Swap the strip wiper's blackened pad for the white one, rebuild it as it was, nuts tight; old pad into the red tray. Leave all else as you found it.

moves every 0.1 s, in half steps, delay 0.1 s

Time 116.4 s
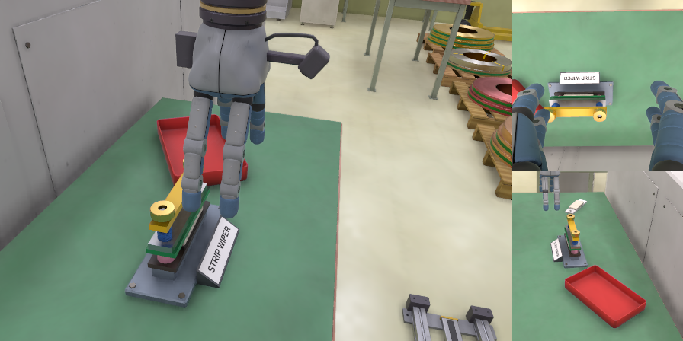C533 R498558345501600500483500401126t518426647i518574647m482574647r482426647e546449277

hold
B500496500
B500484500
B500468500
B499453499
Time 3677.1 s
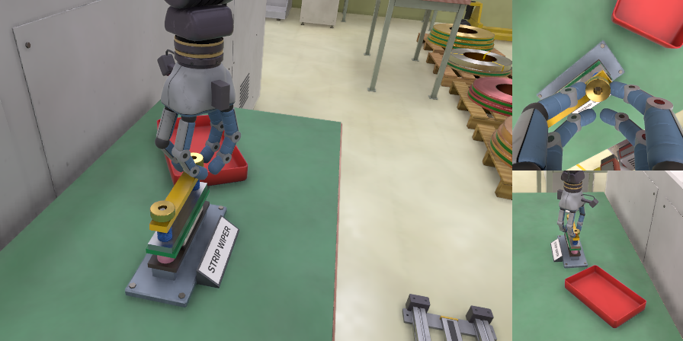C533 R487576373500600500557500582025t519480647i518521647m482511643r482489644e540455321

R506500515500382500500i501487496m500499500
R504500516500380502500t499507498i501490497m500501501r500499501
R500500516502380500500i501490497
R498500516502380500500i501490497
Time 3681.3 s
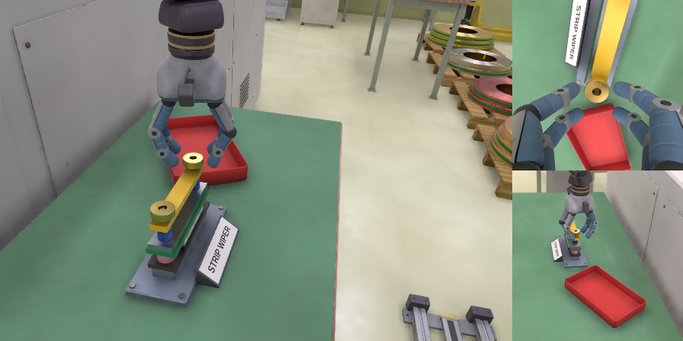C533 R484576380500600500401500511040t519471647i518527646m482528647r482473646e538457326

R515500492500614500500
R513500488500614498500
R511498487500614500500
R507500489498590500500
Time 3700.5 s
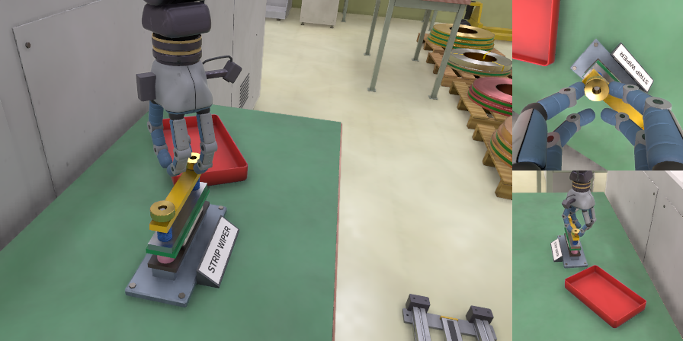C533 R480576373500600500558500419025t519479647i518520647m482511644r482489644e536457322

R500500500500508500500t501500500i500500499m500499500r500501500
R498500502500520500500t500499500i500501500m500501500r500499500
R496500504500534500500m500502500r500498500
R497500508500560500500t500499499i500501500m500503500r500497500
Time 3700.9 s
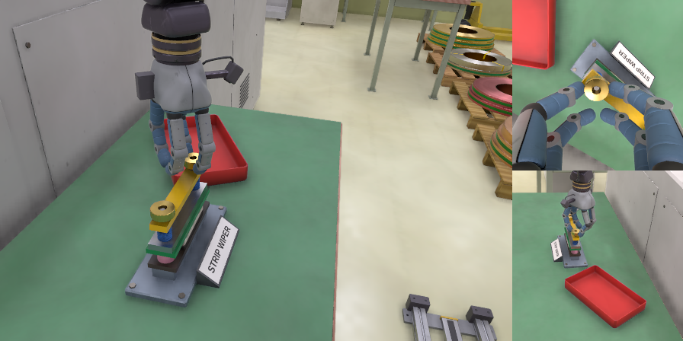C533 R479576374500600500546500411028t519478647i518521647m482511644r482489644e536457323

R497500512500588500500i500501500
R500500516498608500500t500496500i500505500m500506501r500494501
R500500518498614500500t500493500i500507500m500512502r500488502
R504500518498616500500t499494500m500513502r500488502
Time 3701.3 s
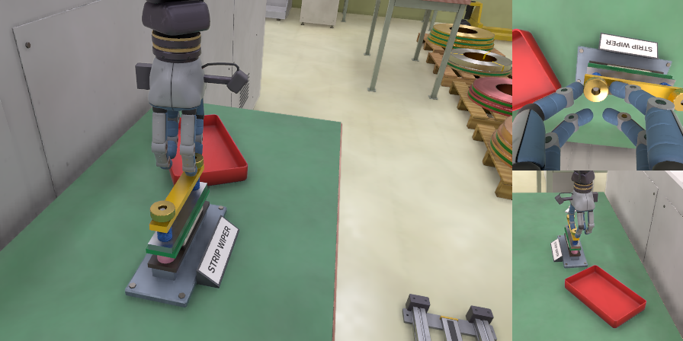C533 R479576377500600500479500402035t519474647i518525647m482517645r482483645e535458324

R508502515500616498500t499498500i500503500r500490502
R512500515500616498500m500506501r500494501
R514500513500616500500
R515500508500616500500t500501500
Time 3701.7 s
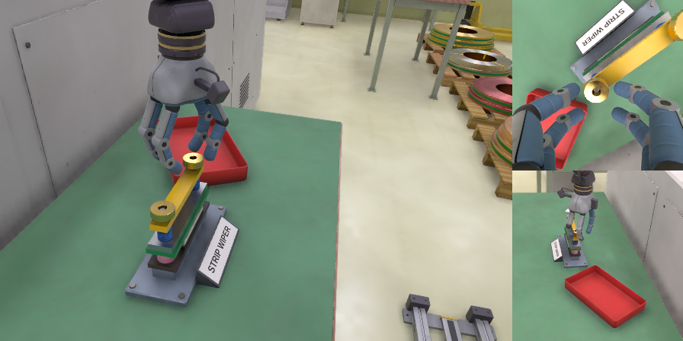C533 R481576380500600500415500448040t518471647i518528647m482527646r482473646e536458326

R517500504498616500500
R516500502498616500500m500501500
R518500498500616500500
R515502494500616500500
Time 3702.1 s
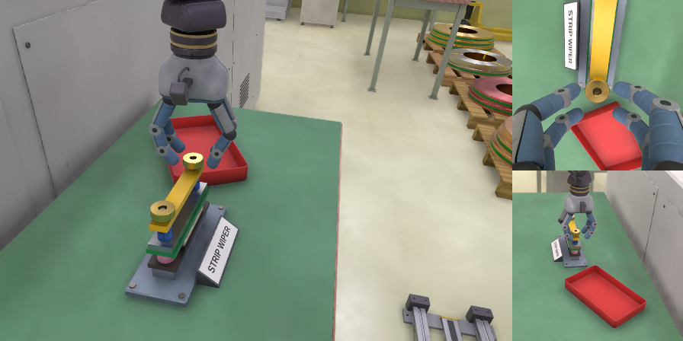C533 R484576380500600500403500526040t518472647i518528647m482528646r482473646e538457325

R515500492498616500500
R513500488498616500500
R511500487498616500500
R508500483500616500500
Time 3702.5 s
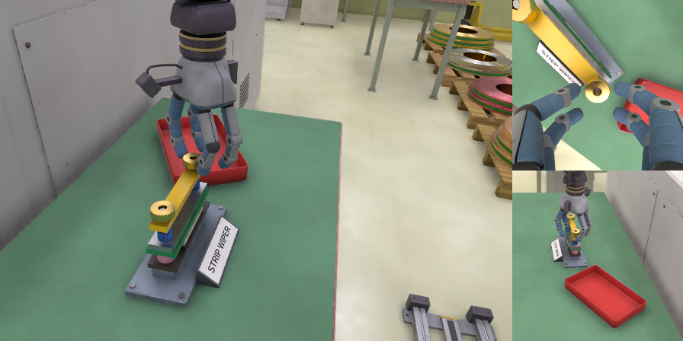C533 R487576378500600500453500588040t518472647i518528647m482528646r482473646e540456324

R504500483500616498500
R500500482498616498500
R498500482498616500500
R494500483500616500500
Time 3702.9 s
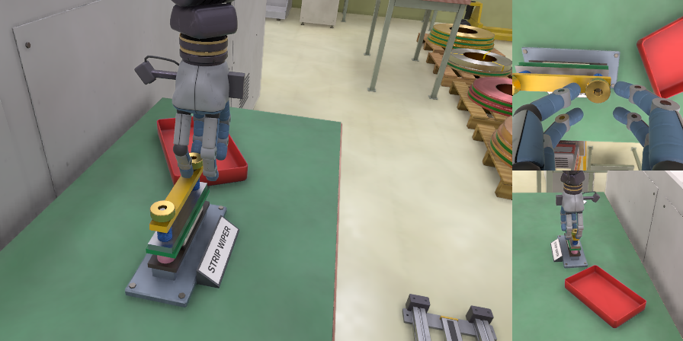C533 R488576374500600500531500595040t518472647i518528647m482528646r482473646e540455322

R490500485500616500500
R487502489498616500500
R485500492498616500500
R483500494500616500500
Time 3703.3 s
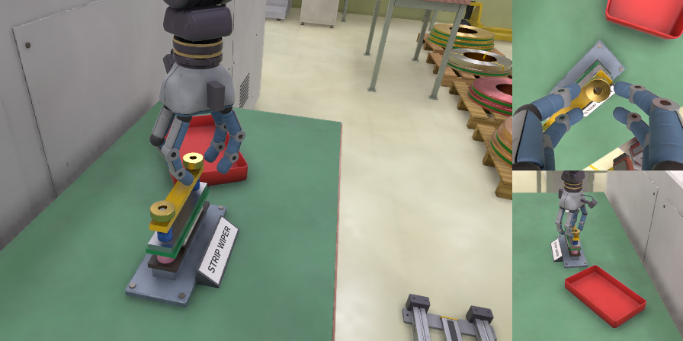C533 R485576372500600500591500542040t518472647i518528647m482528646r482473646e539455321

R483500496500616500500
R484500500498616500500
R482500504498616500500
R486500504500592500500
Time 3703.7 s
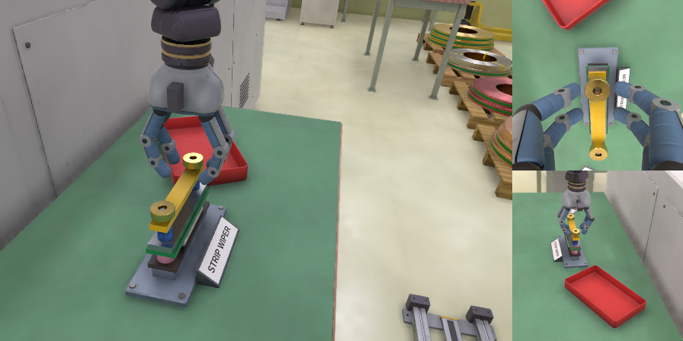C533 R482576372500600500593500463040t518472647i518528647m482528646r482473646e537456321

R492500503500548500500
hold
hold
hold
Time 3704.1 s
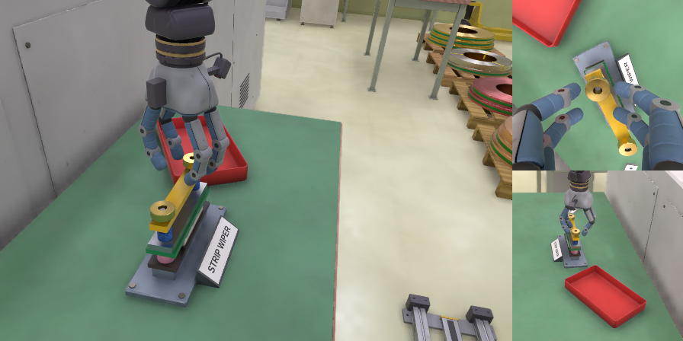C533 R481576372499600500583501445040t518472647i518528647m482528646r482473646e537456321

Rt500504500i500496500m500497500r500503500
Rt500505500i500494500m500493500r500505500
Rt500505500m500494500
Rt500505500i500494500m500495500r500505500
Rt500505500i500495500m500495500r500505500
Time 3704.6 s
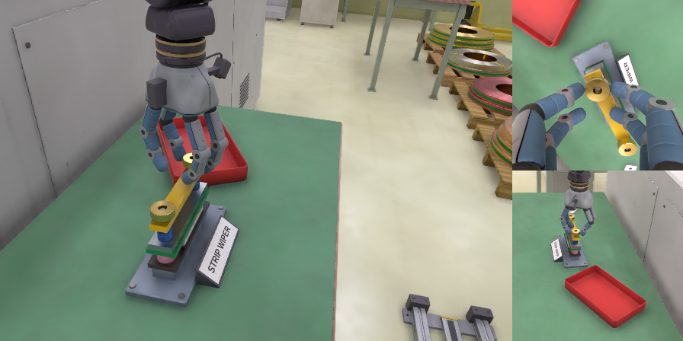C533 R481576372499600500583501445029t518478647i518523647m482522646r482477646e537456321

Ri500499500
Rt500503499i500493498m500495499r500504499
Rt500507497i500487495m500491496r500509496
Rt500511495i500481493m500486494r500514494
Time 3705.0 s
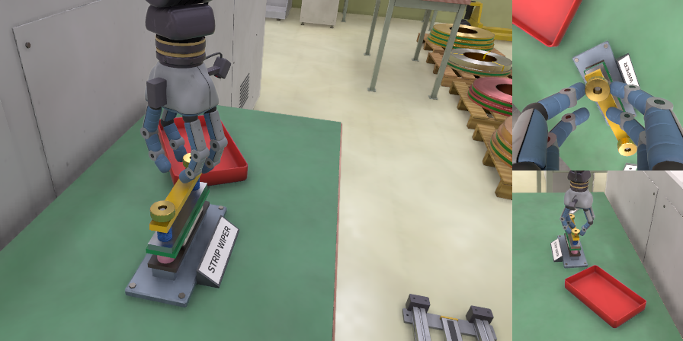C533 R481576372500600500583501445026t518479647i518521647m482516645r482483645e537456321

Ri500483493
R500500500500496500500t500512496i500482494r500508498
R502500498500486500500m500497500
R504500498500470500500
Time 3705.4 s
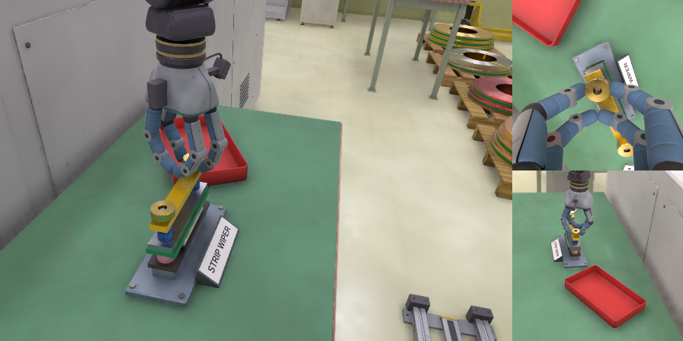C533 R481576372500600500585500447024t518480646i518520646m482507641r482493642e537456322

R508500497500450500500
R512500497500426500500
R516498498502402500500t500511497i500484495m500499500r500501500
R516498500502386500500t500510497i500485495m500501500r500499500
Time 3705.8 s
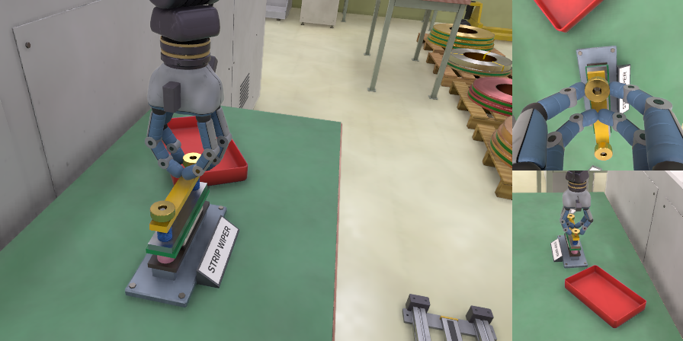C533 R483576371500600500599500484024t519480646i518520647m482507642r482493642e538456321

R516500502502382500500t499510497i500486495r500498500
R515500506500382500500t499508497i500488496m500503501r500497501
R513500511500380500500t499506498i500490497m500504502r500495502
R512500515500380500500m500504502
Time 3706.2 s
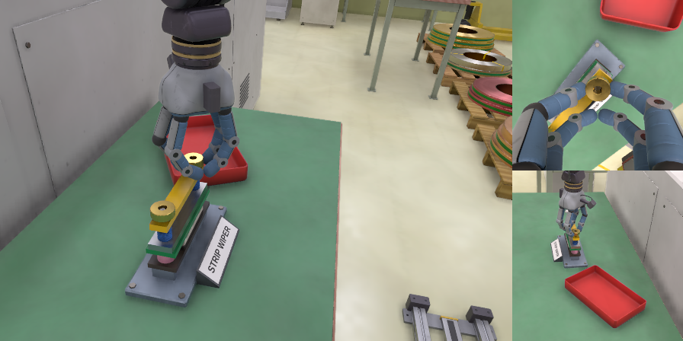C533 R486576373500600500572500569024t519481646i518521647m482509643r482490643e540455321

R510500517502380502500m500503501
R506500517502382502500t500507498i501487497m500500499r500501500
R502500518502382500500t500508497i501487496m500498499r500502499
R498500516500382500500i501486495m500497499r500503499
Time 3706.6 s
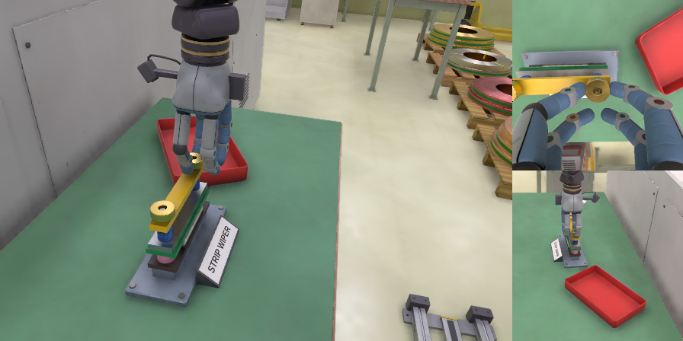C533 R487576376500600500498500600024t519480647i518520647m482511643r482489644e540455323

R496500517500380500500i501487495
R492500515500380500500i501487496m500499500
R489500513502380500500i501488496
R489500511502382500500
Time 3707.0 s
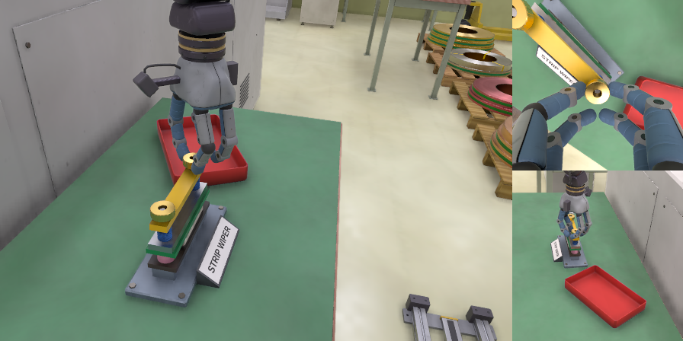C533 R486576379500600500425500566024t519480646i518520647m482509643r482490643e539457325

R485500508502380500500i501488496m500501500r500499500
R483498508502380500500t499507498i502488496
R482500500500380500500i502488496
R482498498500382502500t499509497i502486495m500499499r500501499
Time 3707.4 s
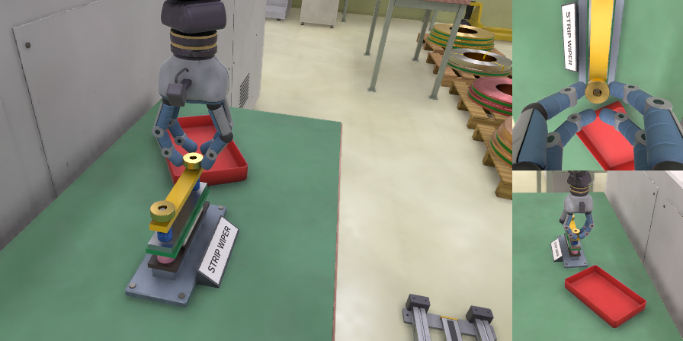C533 R483576380500600500401500489024t520480647i518520646m482510643r482490643e537458326

R481500496502382502500i502487496m500498499r500502499
R485500492502382500500t499509497i502488496m500499500r500501500
R485500490502380500500t499511497i502487496m500498500r500502500
R490500485500380500500t499510496i502488496m500500501r500500501
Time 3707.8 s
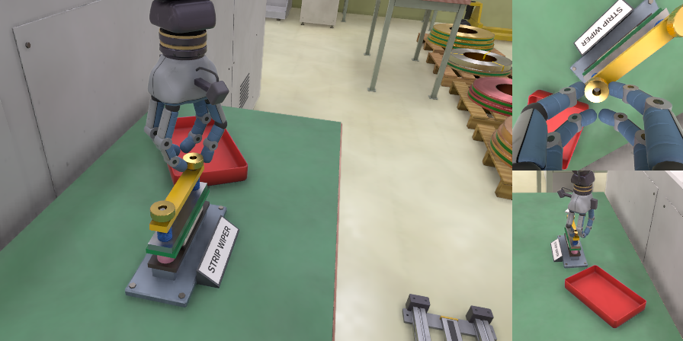C533 R480576378501600500440500420024t519480647i518520646m482508643r482491643e535458325

R492498483500380502500i503487496m500499500r500501500
R494500483500382502500t499509497i503488496m500501500r500499500
R500500482502382502500t499508497i503489496m500502500r500498500
R500500484502394502500i503490497
